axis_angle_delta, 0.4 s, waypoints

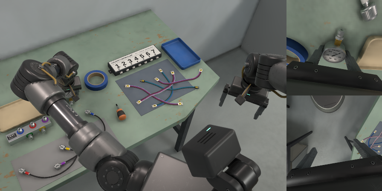R 457 5 314, 0 0 -100, 0 100 0, 110. L 438 708 17, 20 19 -96, -68 73 0, 62. Camera -242 99 1124, 58 21 -78, 41 -91 6

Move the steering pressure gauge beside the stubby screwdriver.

right position: 0.0 0.0 0.0
left position: -0.1 -0.6 1.2; rotation: 0.04 0.51 -0.86 0.4; gripper: 5.2
